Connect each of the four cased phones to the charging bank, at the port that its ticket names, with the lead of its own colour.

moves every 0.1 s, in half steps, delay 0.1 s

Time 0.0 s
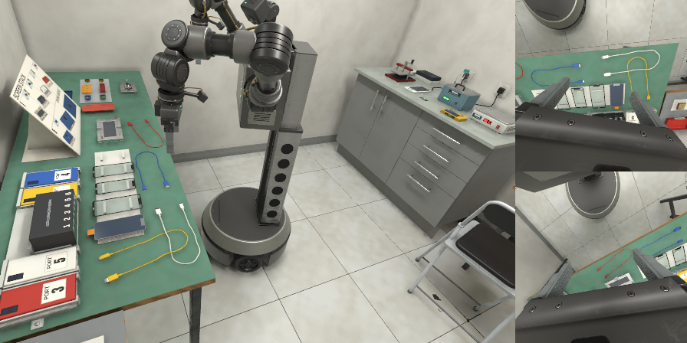C537 R456601573500600500510500400110e453536636 L456624447500600500510500400110e518548446

hold
B500500503
B500500511
B500500522
L502500498 B500500533
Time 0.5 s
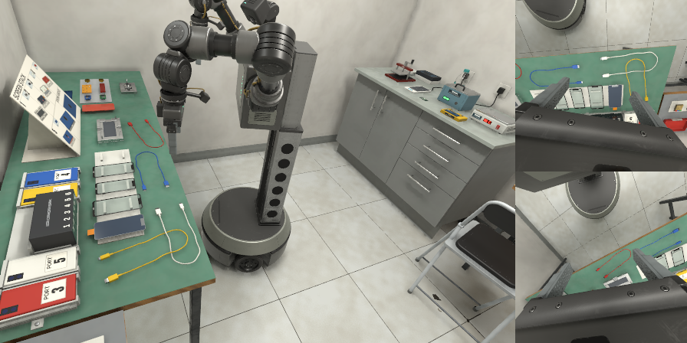C537 R456601572500600500512500401110e452536635 L459624445500600500512500401110e520548446

L504500498 B500500543
R502500498 L504500498 B500500552
B500500560
B500500566
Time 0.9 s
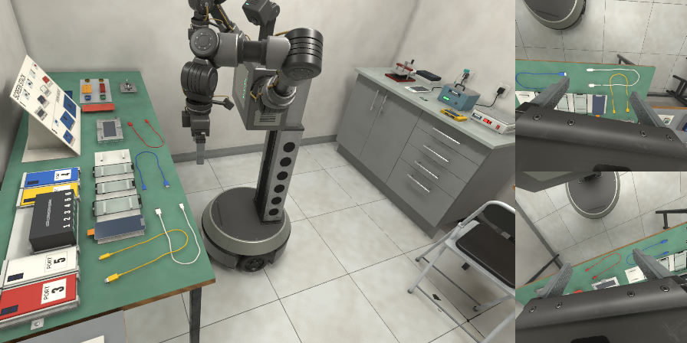C537 R459601560500600500526500403110e447536624 L480624436500600500526500403110e538548445

B500500572
L502500500 B500500574
B500500577
B500500577
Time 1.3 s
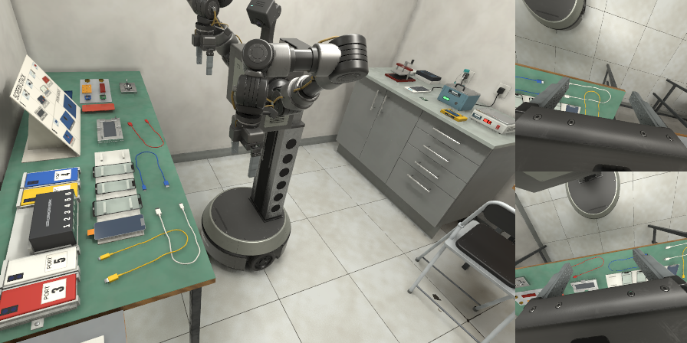C537 R466601544500600500546500411110e440536604 L514624427500600500547500412110e568548449

B500500578
B500500574
B500500568
B500500564
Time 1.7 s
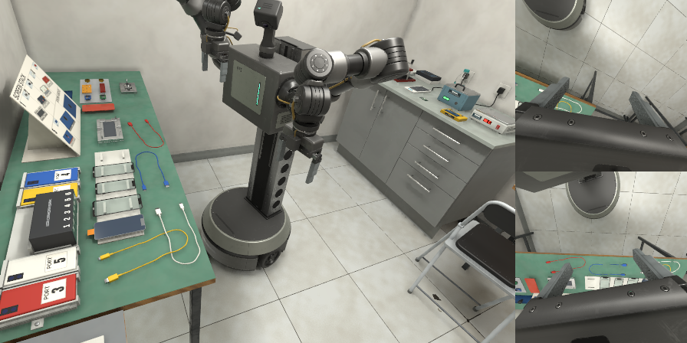C537 R477601529500600500566500425110e438536582 L551624426500600500566500425110e599548461

B500500557
B500500549
L498498500 B500500540
B500500529
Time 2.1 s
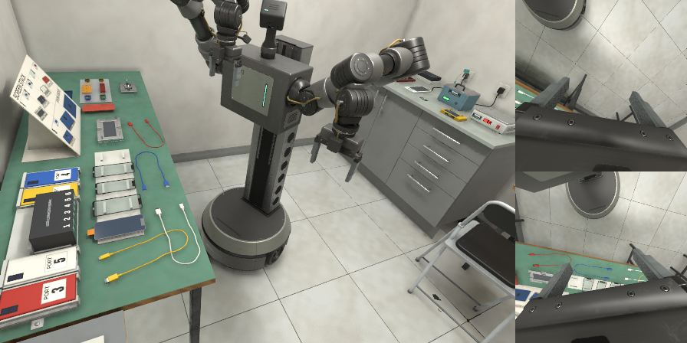C537 R487601521500600500577500437110e440536564 L577624431500600500577500437110e620548474

L496498500 B500500519
B501500508
L496500500 B507500506
R496500500 L496500500 B519500512
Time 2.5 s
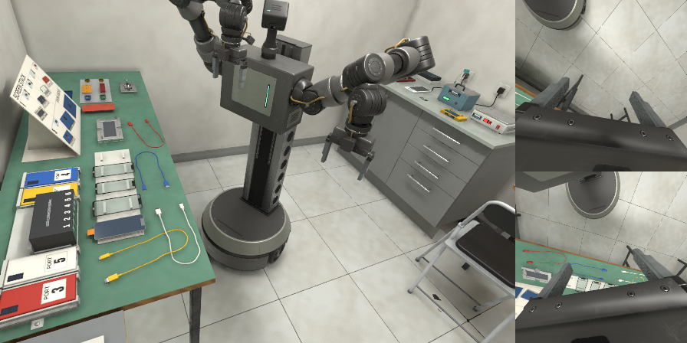C537 R490601518500600500580500441110e441536558 L584624433500600500580500441110e626548480

B534501522
B546501530
L498506490 B553502534
L500502496 B557502537
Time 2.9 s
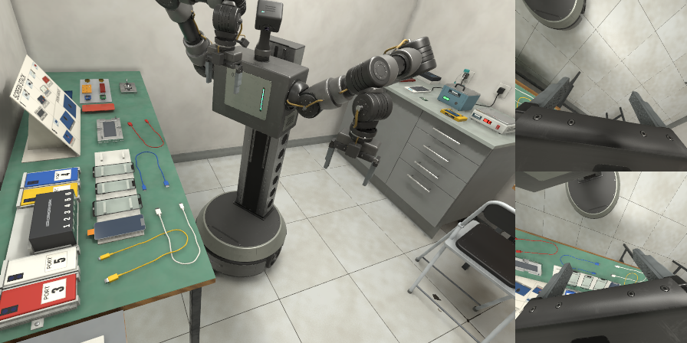C537 R485601502500600500585500447110e435536541 L585624424500600500585500447110e625548474

B556502536
R504498504 B552502534
B543501528
B531501519
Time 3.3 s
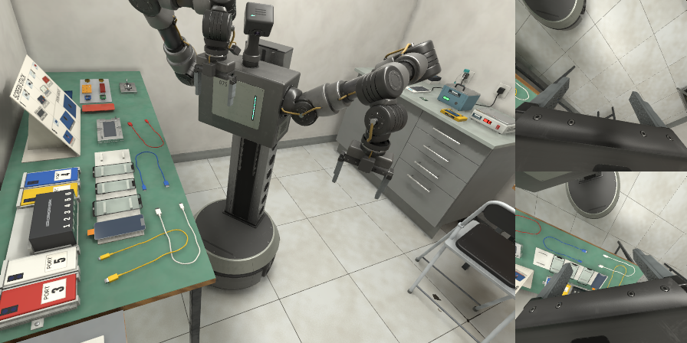C537 R482601476500600500590500456110e427536510 L590624411500600500590500456110e623548465

B516500510
R502496512 L500496508
hold
hold
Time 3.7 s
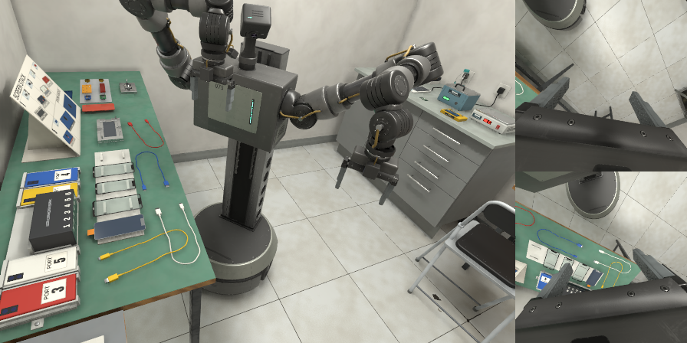C537 R481601470500600500591500459110e425536499 L590624407500600500591500459110e622548461

hold
hold
hold
hold
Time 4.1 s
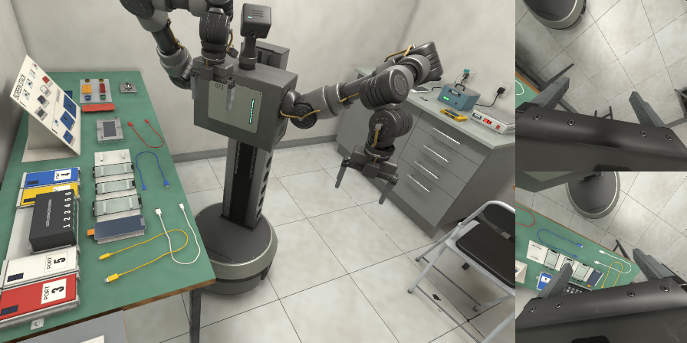C537 R481601470500600500591500459110e425536500 L590624407500600500591500459110e622548461

hold
hold
hold
R492508498500508500460e492498506
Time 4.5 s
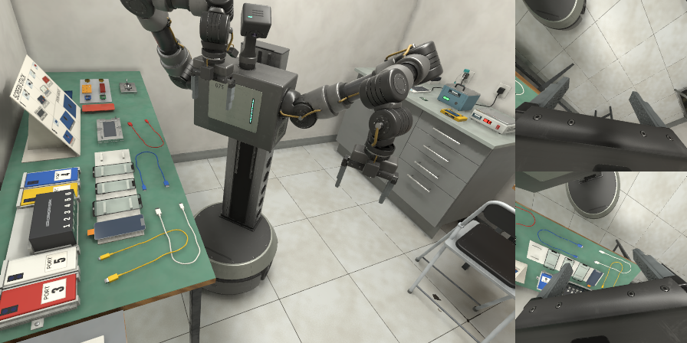C537 R481601471500600500591500459110e425536500 L590624407500600500591500459110e622548461

R482514500500520500460e484496512
R468524499500534500460e470496517
R456532495500546500460e461498519
R448542493500554500460e459498523
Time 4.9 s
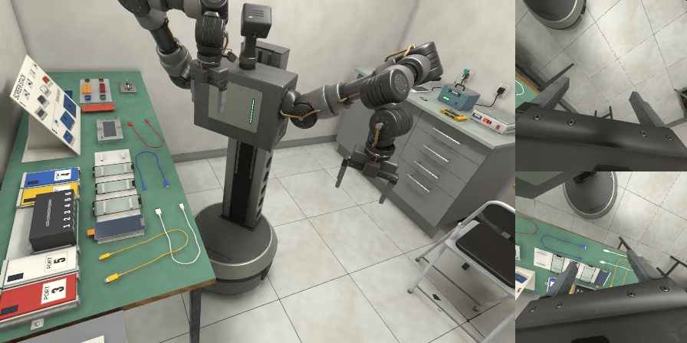C537 R477604470500600500583500444083e422535502 L591624407500600500591500459110e622548461

R446546491500560500460e456504517
R446548493500562500469e450518503
R444550495500562500500e446530491
R442552492500564500500e444534489
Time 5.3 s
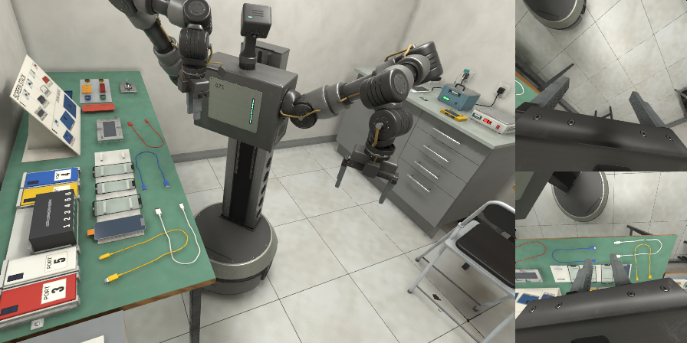C537 R466614469500600500553500415030e414536504 L591624407500600500591500459110e622548461

R442550490500564500500
R442550492500564500500
R444548495498562500500e456526501
R448548493498562500500e466516509
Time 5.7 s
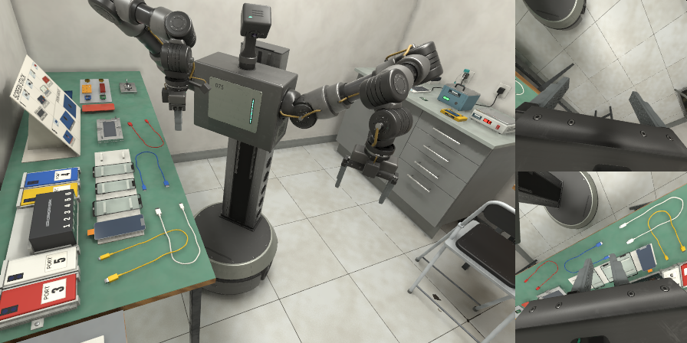C537 R454624467500600500512500401030e403544502 L590624407500600500591500459110e622548461

R448548493500562500500e466520505
R448552493500560500500e462532497
R446556493500560500500
R448564493500558500500
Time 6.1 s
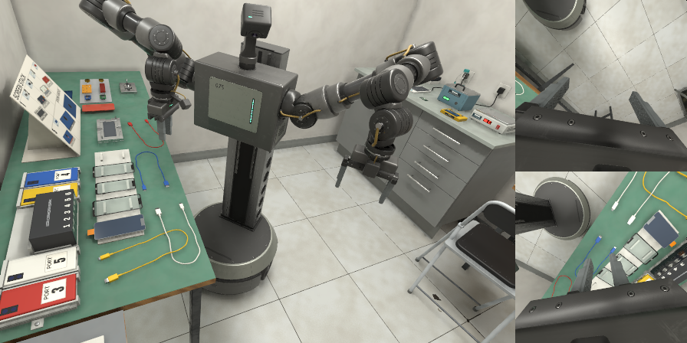C537 R444634466500600500469500405030e395548503 L591624407500600500591500459110e622548461

R450570495500556502500
R452576495500552502500
R456582495498548500500
R460590497498544500500e466560483
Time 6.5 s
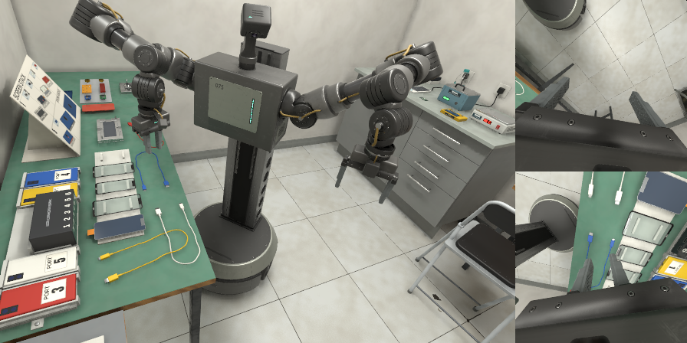C537 R434649465500600500436500423030e387559500 L590624407500600500591500459110e622548461

R464598499500540500500e473564479
R468598497500534500500
R472592495500530500500
R478574493498526500500
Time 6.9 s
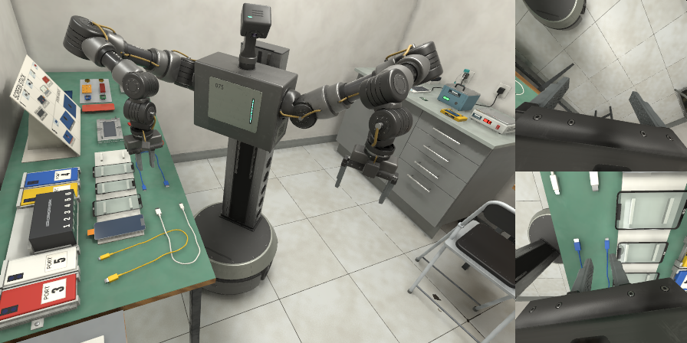C537 R427668464500600501418500443030e381572496 L590624407500600500591500459110e622548461

R482556496498520500500
R488536498498512500500
R494522500500508502500
R498510500
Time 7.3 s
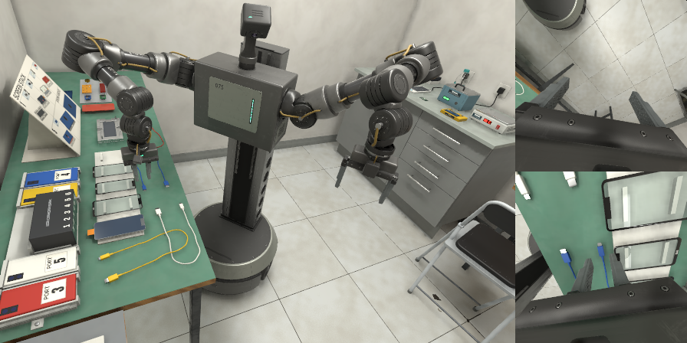C537 R424679463500600500411500454030e378582494 L590624407500600500591500459110e622548461

hold
hold
hold
R498510502
R498522502
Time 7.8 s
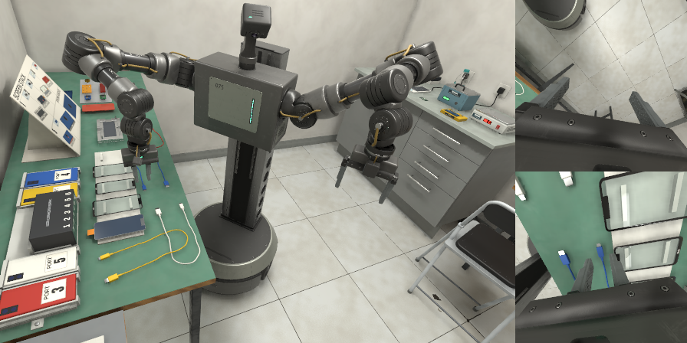C537 R424679463499600500411500455030e378583493 L590624407500600500591500459110e622548461

R498534502
R500538502
R500534502
R500526502
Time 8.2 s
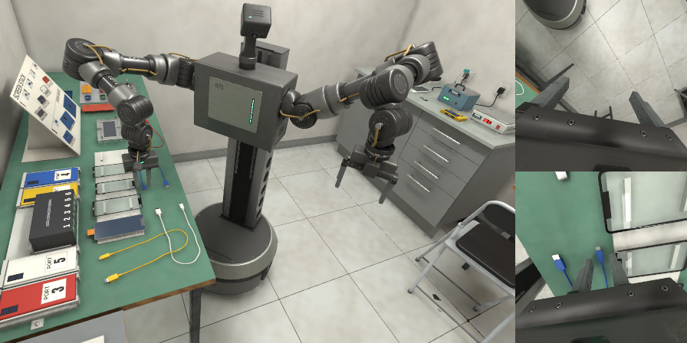C537 R423686464500600500411500455030e378587492 L590624407500600500591500459110e622548461

R500516500
R500510500500502500470
hold
hold
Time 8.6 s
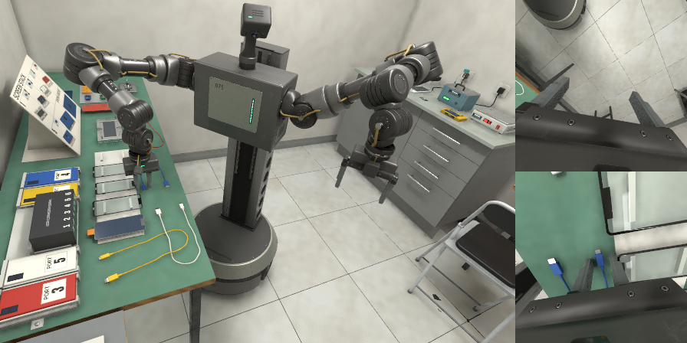C537 R424689464500600500410500456025e378590491 L590624407500600500591500459110e622548461

hold
hold
hold
R500500500
R498486500e502482504
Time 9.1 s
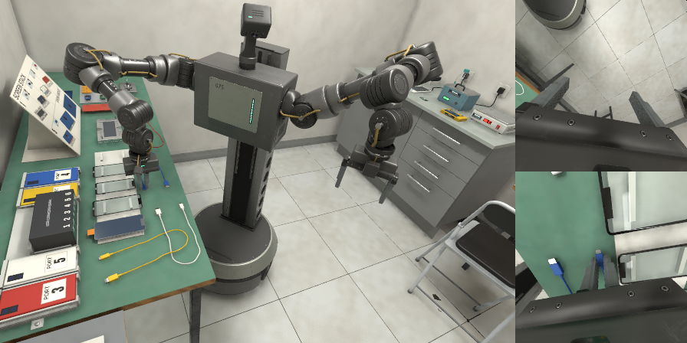C537 R424689464500600500410500456011e378590491 L590624407500600500591500459110e622548461

R498466500e500468510
R498436502e497450520
R498416502e497438528
R488408504500508500500e493432540
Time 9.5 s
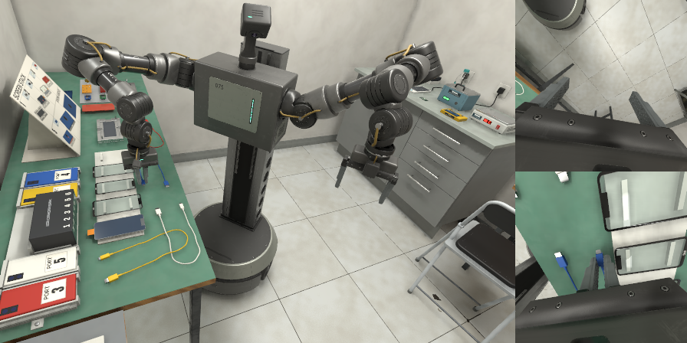C537 R423680464500600500410500456011e378585493 L590624407500600500591500459110e622548461

R476410503500520500500e489438548
R460434505502538500500e477458551
R446460507502554500500e471480549
R438480510500562500500e467496549
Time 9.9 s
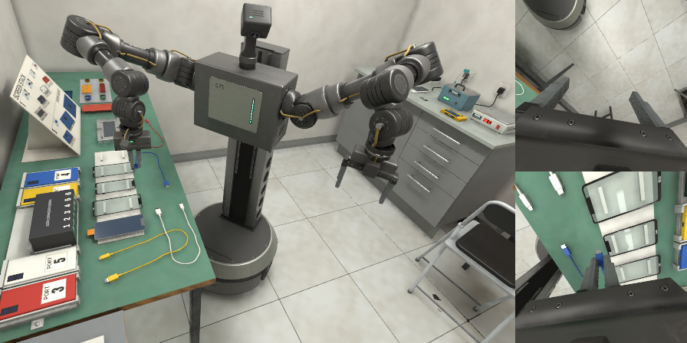C537 R417665465500600500404500473011e375573501 L591624407500600500591500459110e622548461

R434488510500564500500e467502549
R434494510500562500500
R436498510500562500500
R434500510500564502500
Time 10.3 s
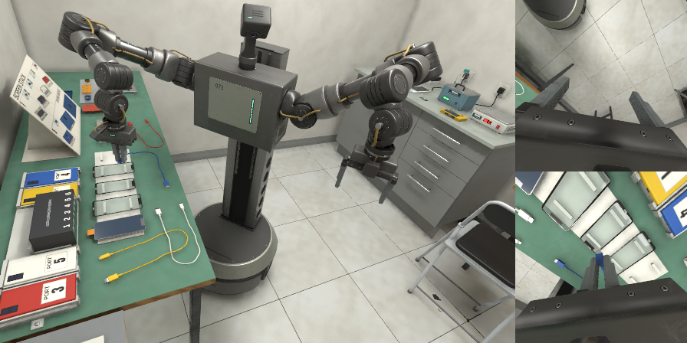C537 R404663467500600500401500517011e369573511 L590624407500600500591500459110e622548461

R436500512500564500500e479500539
R436500512500564500500e485490540
R434502512500564500500e485496538
R434504510500562502500
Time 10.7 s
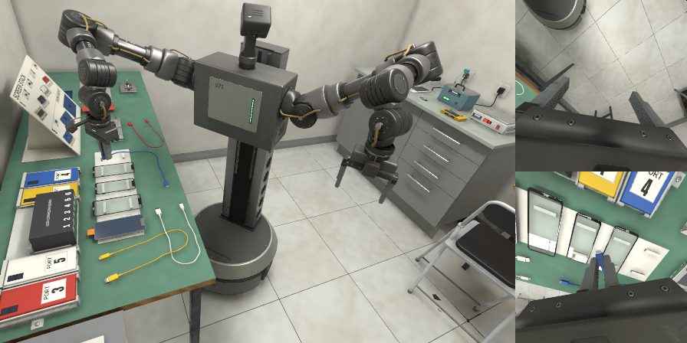C537 R391663469501600500419500558011e364574520 L590624407500600500591500459110e622548461

R432510512500562502500
R434522512500560500500
R438538510500554500500
R456564503500534500500
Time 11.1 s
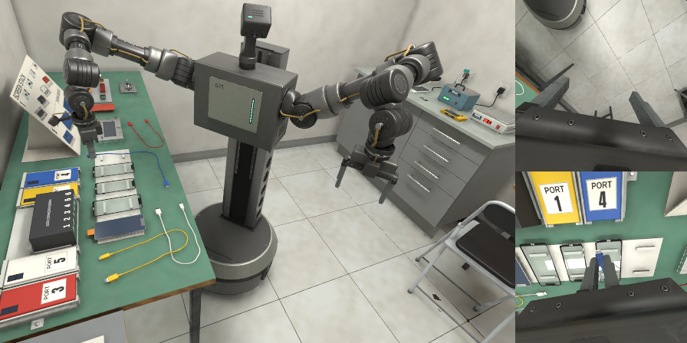C537 R378666472501600500450500587011e360577527 L590624407500600500591500459110e622548461

R476584497500514502500
R492580498
R496562500
R496538498
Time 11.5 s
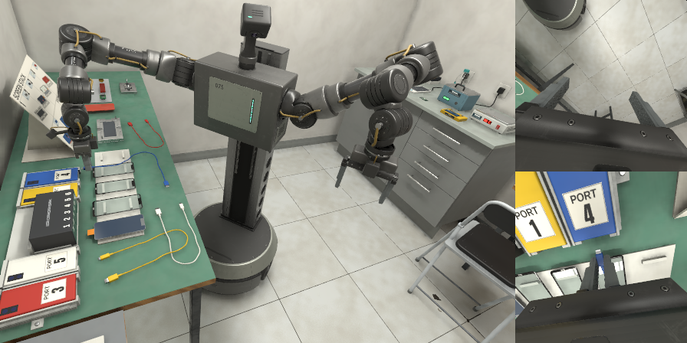C537 R373681472500600501460499592011e357587525 L590624407500600500591500459110e622548461

R494522498
R496508498
hold
R500500500
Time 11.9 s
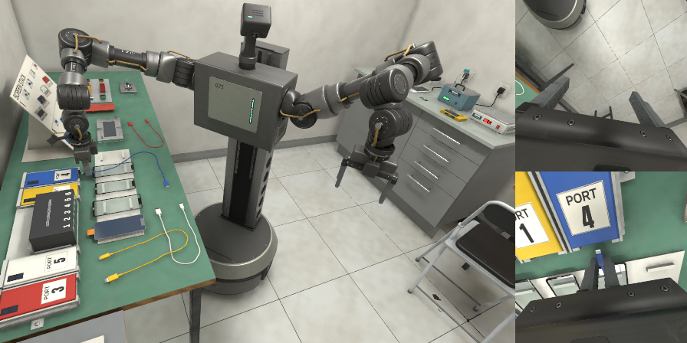C537 R372685471500600500459500591011e357590525 L590624407500600500591500459110e622548461

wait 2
R498500498
R494500494
R492500492
R490500492
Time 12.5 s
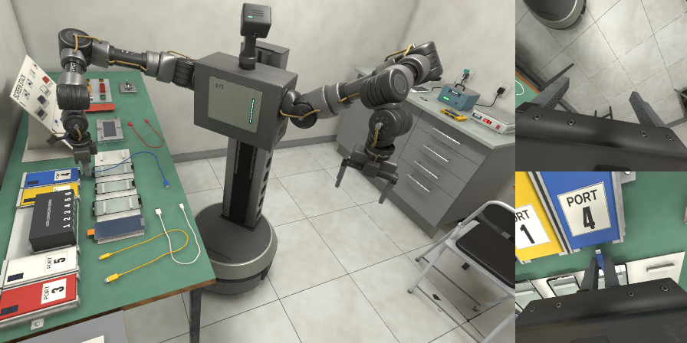C537 R372685471500600500459500591011e357590524 L590624407500600500591500459110e622548461

R488500494
R488500496
R488500496
R488500494
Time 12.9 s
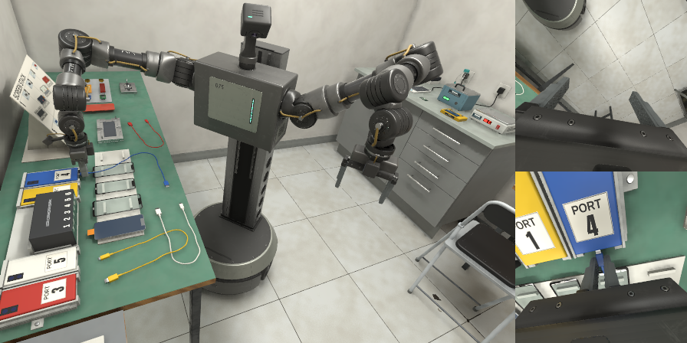C537 R370685470500600500459500591011e357590524 L590624407500600500591500459110e622548461

R486502494
R482502492
R480502491
R480500491
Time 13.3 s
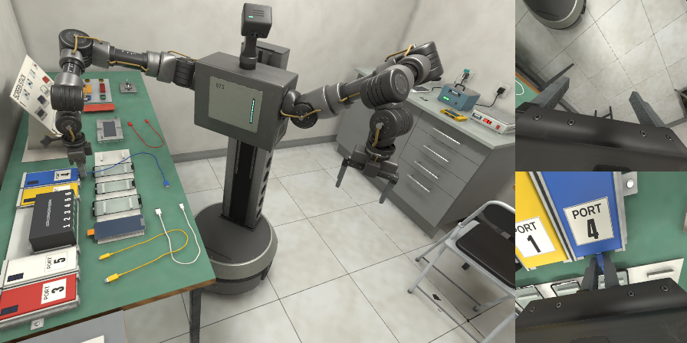C537 R368685469501600501459500591011e357591523 L591624408500600500591500459110e622548461

R478500489
R498502498500500500500
R496502498498500504500
hold
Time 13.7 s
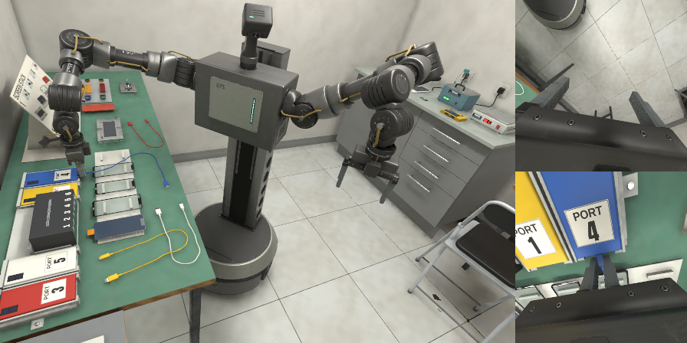C537 R368685469502600502459500591011e357591523 L591624408500600500591500459110e622548461

hold
R496502498
hold
R498502500500500500500
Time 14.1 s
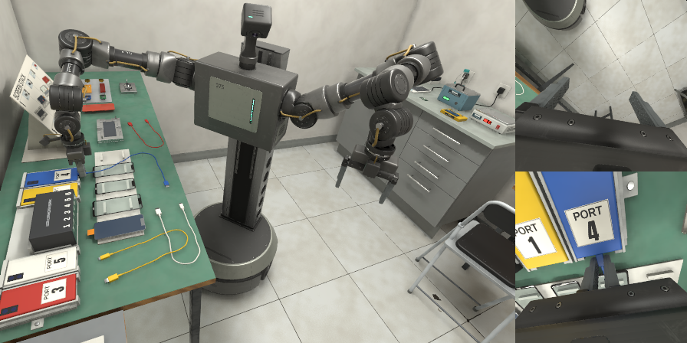C537 R368685469501600501459500591011e357591523 L591624407500600500591500459110e622548461

hold
hold
hold
R500500500
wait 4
R500500500500500500514
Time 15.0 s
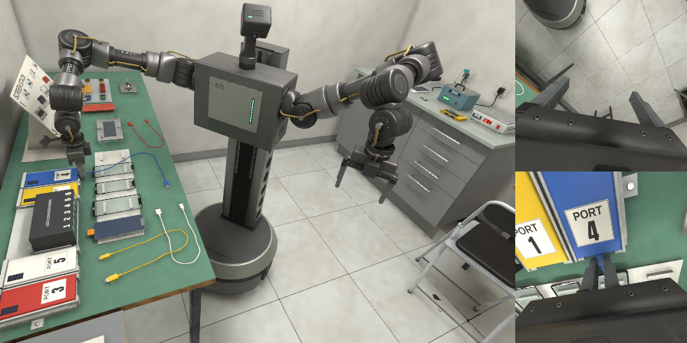C537 R368685469501600501459499591011e357591523 L590624407500600500591500459110e622548461

R500500500500500500506
hold
hold
R500500500
